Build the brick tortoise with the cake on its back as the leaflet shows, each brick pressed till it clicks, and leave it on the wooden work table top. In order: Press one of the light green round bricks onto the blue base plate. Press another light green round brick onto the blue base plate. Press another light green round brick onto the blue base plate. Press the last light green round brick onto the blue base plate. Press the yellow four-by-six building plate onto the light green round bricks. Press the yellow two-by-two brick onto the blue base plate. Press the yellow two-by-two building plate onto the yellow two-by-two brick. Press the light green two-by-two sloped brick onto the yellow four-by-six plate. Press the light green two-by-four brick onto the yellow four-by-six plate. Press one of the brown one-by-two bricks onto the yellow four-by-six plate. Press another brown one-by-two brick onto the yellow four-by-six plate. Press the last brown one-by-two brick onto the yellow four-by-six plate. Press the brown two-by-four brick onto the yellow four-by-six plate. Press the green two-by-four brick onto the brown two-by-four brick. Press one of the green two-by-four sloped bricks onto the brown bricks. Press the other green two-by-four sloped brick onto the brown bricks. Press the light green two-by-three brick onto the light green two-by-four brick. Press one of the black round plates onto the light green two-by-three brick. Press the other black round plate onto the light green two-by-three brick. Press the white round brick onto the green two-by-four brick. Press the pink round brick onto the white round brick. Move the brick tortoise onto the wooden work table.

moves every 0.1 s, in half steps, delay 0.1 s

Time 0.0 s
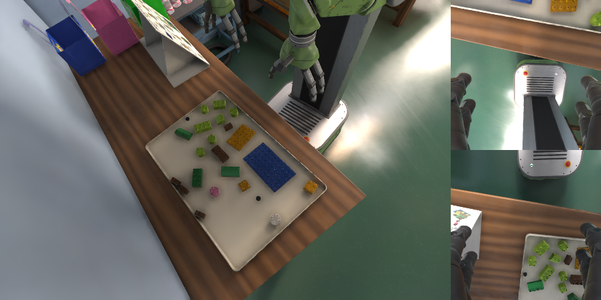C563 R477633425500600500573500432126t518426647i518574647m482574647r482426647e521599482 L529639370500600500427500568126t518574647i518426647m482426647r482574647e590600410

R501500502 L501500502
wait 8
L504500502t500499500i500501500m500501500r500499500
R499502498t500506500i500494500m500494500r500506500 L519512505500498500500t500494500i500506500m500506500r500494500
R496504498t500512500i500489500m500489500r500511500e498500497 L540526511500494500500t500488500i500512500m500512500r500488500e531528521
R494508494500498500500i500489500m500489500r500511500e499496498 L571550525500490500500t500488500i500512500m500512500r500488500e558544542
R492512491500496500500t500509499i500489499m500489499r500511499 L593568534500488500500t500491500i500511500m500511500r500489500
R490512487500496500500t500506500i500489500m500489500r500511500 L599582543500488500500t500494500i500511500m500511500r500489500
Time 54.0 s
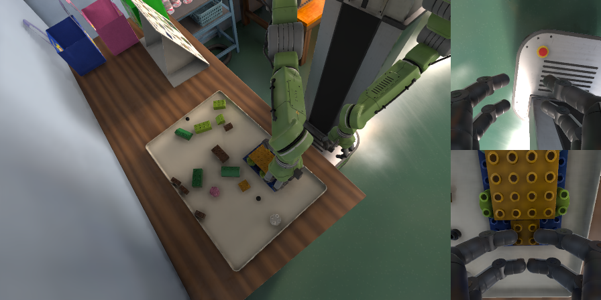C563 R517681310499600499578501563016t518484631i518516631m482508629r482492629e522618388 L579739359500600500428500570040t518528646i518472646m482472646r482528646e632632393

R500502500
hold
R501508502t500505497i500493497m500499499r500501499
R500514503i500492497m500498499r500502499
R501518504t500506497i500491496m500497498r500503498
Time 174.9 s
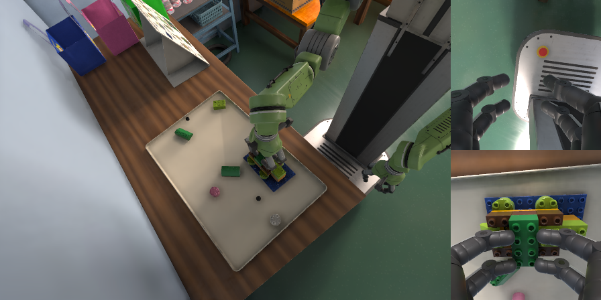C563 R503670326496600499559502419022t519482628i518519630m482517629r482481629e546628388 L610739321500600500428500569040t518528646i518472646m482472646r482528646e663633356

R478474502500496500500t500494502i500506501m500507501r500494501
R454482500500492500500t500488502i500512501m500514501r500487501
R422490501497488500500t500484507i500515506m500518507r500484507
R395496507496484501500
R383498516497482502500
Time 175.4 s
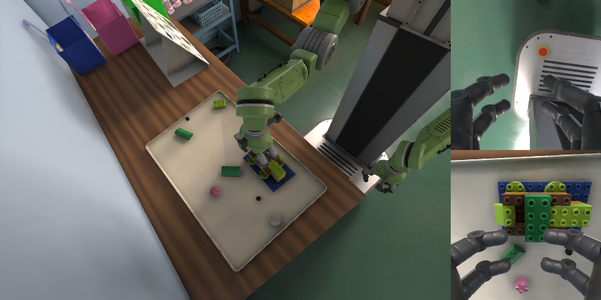C563 R491665326496600498564501423046t519469632i518531633m482530633r482469632e539624383 L610739321500600500428500570040t518528646i518472646m482472646r482528646e663633356

R383498524497482502500m500503501
R387498531495482504500i500501500
R389500537495482504500i500501500
R390500544497482505500
R391498549497484505500
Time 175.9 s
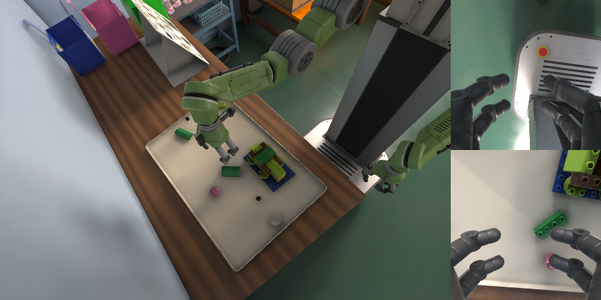C563 R458665334496600494577499436054t519465635i518535635m482535635r482465635e522620380 L610739321500600500428500570040t518528646i518472646m482472646r482528646e663633356

R395500555497484505500
R398506561497484505500
R403524567497484505500
R408540568498486504500
R430540556498488504500
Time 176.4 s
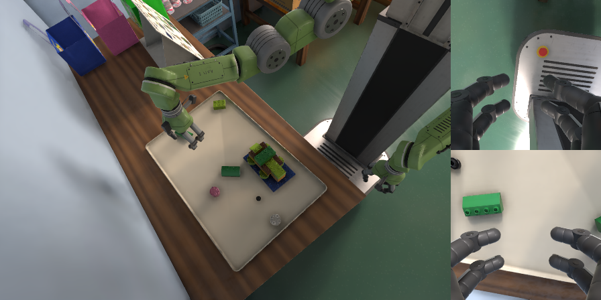C563 R434668348495599491585499447054t519465635i518535635m482536635r482465635e505616383 L609739321500600500428500570040t518528646i518472646m482472646r482528646e663633356

R451528541498492504500
R477514523
hold
R503498500500500503500
hold
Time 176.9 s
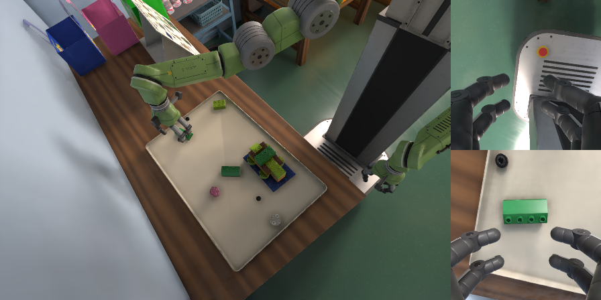C563 R425673355494599490587500451054t519465635i518535635m482536635r482465635e501615385 L610739321500600500428500570040t518528646i518472646m482472646r482528646e663633356

hold
hold
hold
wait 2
R503516500
R504534502500498500500
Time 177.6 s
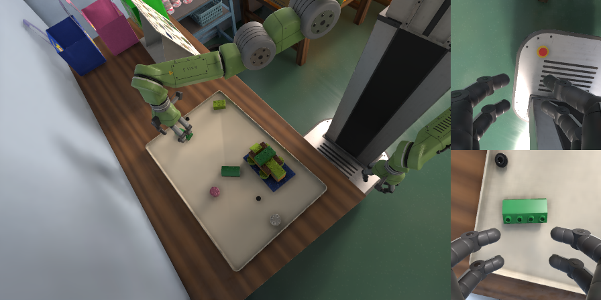C563 R425675355494599490587500451054t519465635i518535635m482536635r482465635e502616385 L609739321500600500428500570040t518528646i518472646m482472646r482528646e663633356

R504538502
R501530502e501506502
R501520502e501502502
R501512502t500502498i500497496m500497496r500502496e501502502
Rt500508495i500492495m500491495r500508495e501502502
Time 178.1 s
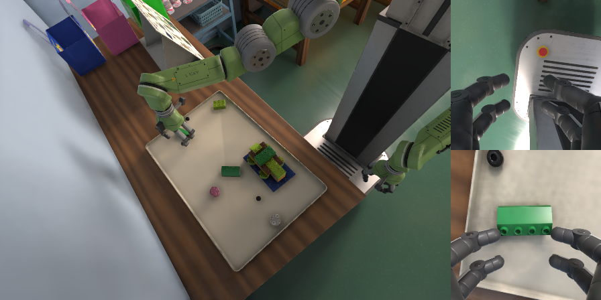C563 R425682355495599490588500452055t519465635i518535635m482535635r482465635e502618385 L609739321500600500428500570040t518528646i518472646m482472646r482528646e663633356

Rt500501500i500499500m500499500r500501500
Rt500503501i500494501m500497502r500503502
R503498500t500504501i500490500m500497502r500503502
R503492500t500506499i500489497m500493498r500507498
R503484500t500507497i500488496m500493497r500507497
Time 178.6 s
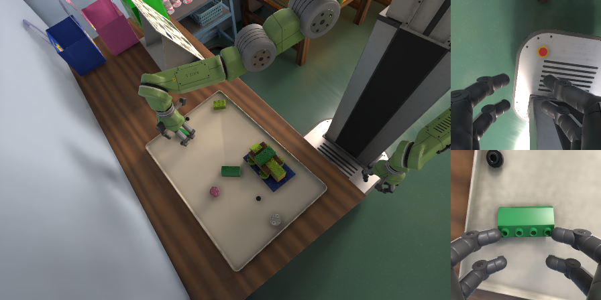C563 R425682355494599490588500452054t519465635i518535635m482529634r482471634e502618385 L610739321500600500428500570040t518528646i518472646m482472646r482528646e663633356

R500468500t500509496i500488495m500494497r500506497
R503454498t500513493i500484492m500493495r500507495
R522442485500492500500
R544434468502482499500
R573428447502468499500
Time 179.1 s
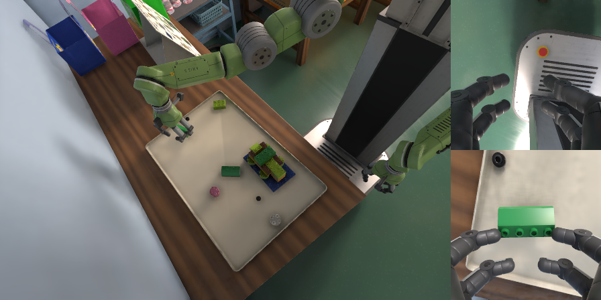C563 R428672353494599489589500455054t519466633i518536633m482520628r482480628e505615385 L609739321500600500428500569040t518528646i518472646m482472646r482528646e663633356

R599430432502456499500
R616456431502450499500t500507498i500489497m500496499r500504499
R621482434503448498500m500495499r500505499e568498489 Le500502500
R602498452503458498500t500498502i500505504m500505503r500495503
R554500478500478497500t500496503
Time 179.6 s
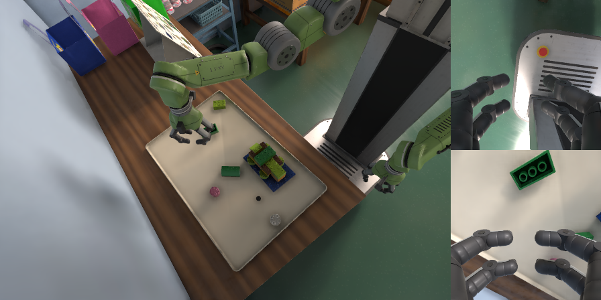C563 R454660337498599490600501493018t519481628i518515626m482516627r482484627e521615382 L610739321500600500428500569040t518528646i518472646m482472646r482528646e663633356

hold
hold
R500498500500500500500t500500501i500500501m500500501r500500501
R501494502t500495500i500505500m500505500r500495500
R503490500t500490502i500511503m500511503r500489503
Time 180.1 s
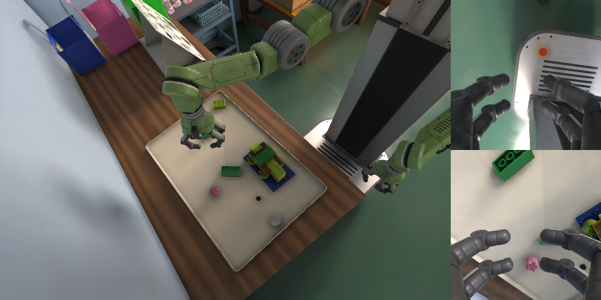C563 R458660335499599490600501499031t519476631i518523631m482523630r482477631e522615382 L609739321500600500428500570040t518528646i518472646m482472646r482528646e663633356

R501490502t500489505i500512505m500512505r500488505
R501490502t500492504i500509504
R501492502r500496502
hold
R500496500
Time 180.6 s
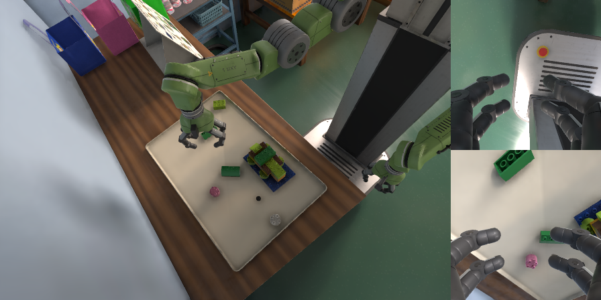C563 R458658335499599490600501499055t519464635i518535635m482535635r482465635e522614382 L610739321500600500428500570040t518528646i518472646m482472646r482528646e663633356

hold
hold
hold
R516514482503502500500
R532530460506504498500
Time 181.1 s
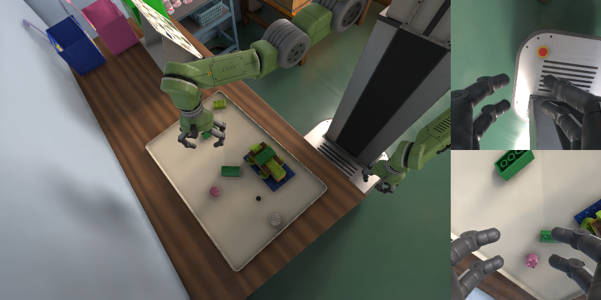C563 R459659334499600490600501498055t519464635i518535635m482535635r482465635e522614381 L610739321500600500428500570040t518528646i518472646m482472646r482528646e663633356

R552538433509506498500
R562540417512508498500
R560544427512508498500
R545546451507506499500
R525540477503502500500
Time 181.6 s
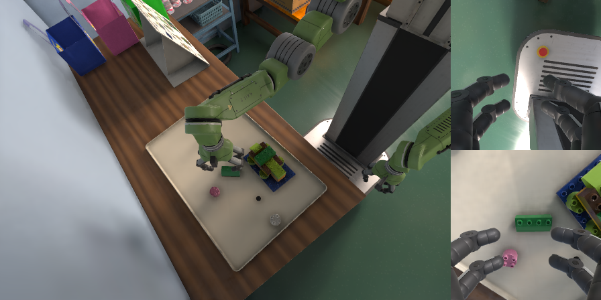C563 R472670317500600500600500492055t519464635i518535635m482535635r482465635e525618372 L610739321500600500428500570040t518528646i518472646m482472646r482528646e663633356

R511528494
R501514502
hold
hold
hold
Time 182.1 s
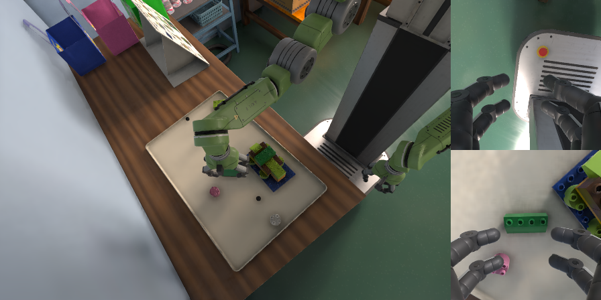C563 R474674316500600500600500492055t519464635i518535635m482535635r482465635e526620372 L610739321500600500428500569040t518528646i518472646m482472646r482528646e663633356

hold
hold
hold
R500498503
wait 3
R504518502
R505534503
